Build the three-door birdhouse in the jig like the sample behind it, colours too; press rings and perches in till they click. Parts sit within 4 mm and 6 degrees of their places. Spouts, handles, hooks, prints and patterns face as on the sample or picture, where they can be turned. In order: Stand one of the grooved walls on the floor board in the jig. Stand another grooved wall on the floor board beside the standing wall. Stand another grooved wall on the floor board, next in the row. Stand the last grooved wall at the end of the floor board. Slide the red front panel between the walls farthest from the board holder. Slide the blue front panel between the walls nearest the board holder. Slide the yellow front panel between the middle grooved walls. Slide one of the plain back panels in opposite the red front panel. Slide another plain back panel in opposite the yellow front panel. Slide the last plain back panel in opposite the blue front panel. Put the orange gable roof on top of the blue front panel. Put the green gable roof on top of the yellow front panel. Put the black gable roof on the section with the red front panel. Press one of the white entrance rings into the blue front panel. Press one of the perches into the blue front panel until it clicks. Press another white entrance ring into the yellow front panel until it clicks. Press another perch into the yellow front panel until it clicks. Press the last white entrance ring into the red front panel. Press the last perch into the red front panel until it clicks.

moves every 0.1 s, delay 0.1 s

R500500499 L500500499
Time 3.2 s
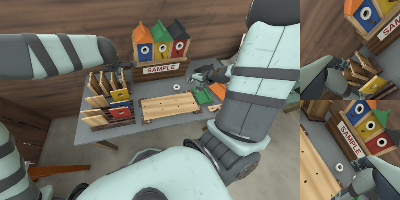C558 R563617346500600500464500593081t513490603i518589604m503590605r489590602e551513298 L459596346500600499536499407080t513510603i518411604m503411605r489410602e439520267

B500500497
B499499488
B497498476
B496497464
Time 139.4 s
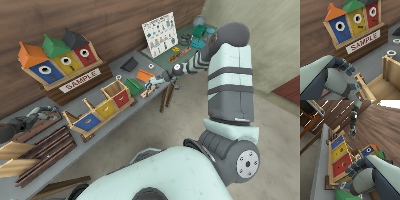C558 R502626347466594496407466485024t513521604i518558606m503558605r490558602e555539320 L371624298536587533566502425028t513481604i520440605m505441605r491466555e394527234

L463503456499499499500
L464503456
L465503456
L465503456499500501500
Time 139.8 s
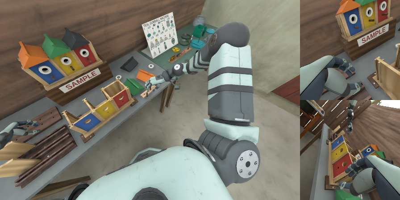C558 R502626347466594496407466485024t513521604i518558606m503558605r490558602e555539320 L356625280537587533566500425028t513481604i520440605m505441605r491466555e389531223

L466503456e490513485
L467504455e489516489
L467504455499499501500
L467504454e489521482
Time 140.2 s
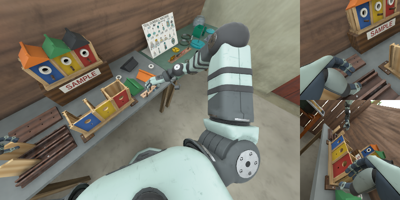C558 R502627347466594496407466485024t513521604i518558606m503558605r490558602e555540320 L341627261535588531566500425028t513481604i520440605m505441605r491466555e384537216

L468504455e489525481
L470504458499500501500e489528479
L473505463e491529481
L483508475e493525487
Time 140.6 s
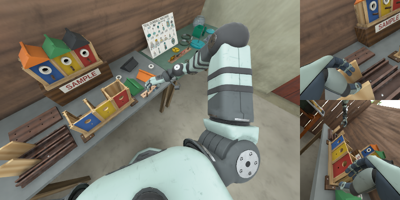C558 R502627347466594496407466485024t513521604i518558606m503558605r490558602e555540320 L329628244534589530567500425028t513481604i520440605m505441605r491466555e380549208

L492511487
L498508496
L500503499
hold
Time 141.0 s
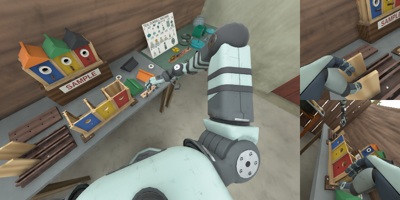C558 R502627347466594496407466485024t513521604i518558606m503558605r490558602e555540320 L326631240534589530567500425028t513481604i520440605m505441605r491466555e379554205

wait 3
L501500500
hold
L501500500
hold
hold
L503506500500502500500
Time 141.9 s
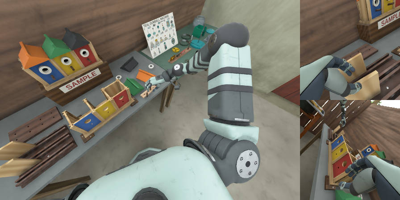C558 R502627347466594496407466485024t513521604i518558606m503558605r490558602e555540320 L326631241534589530567500426028t513481604i520440605m505441605r491466555e379553206

L504512500500503500500
L504517500500503500500
L503519500
L502517499
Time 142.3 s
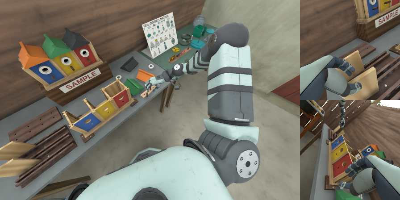C558 R502627347466594496407466485024t513521604i518558606m503558605r490558602e555540320 L328638241536589529564500423028t513481604i520440605m505441605r491466555e378558205

L501512499
L501506499
hold
hold
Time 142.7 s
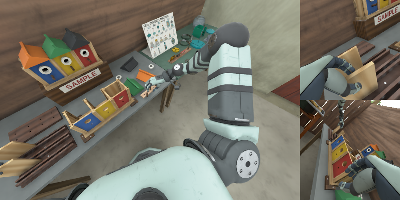C558 R502627347466594496407466485024t513521604i518558606m503558605r490558602e555540320 L327641241535589529564500423028t513481604i520440605m505441605r491466555e377560204

Lt500494500i498504500m498505500r500501496
Lt499490500i499504500m498506499
Lt500489500i499504501m499507499
Lt501489499i500504500m500507498r500501497
Lt502488498i500505500m500506499
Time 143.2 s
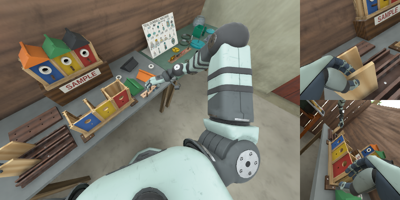C558 R502627347466594496407466485024t513521604i518558606m503558605r490558602e555540320 L327641241535589529564500423010t513470604i519445606m504448604r491467551e377560204

Lt501490498i499506499m500506498r500501498
Lt502485496i499506499m500507498
Lt502483493i499507498
Lt501482493
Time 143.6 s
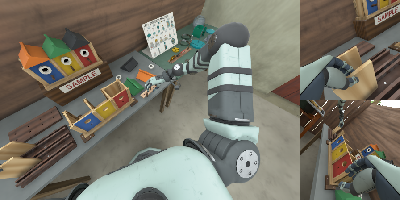C558 R502627347466594496407466485024t513521604i518558606m503558605r490558602e555540320 L327641241535589529564500423005t514466604i518447606m503449605r491468549e377560204

L501501499t500481492
Lt500481491
Lt499480491
L501499499
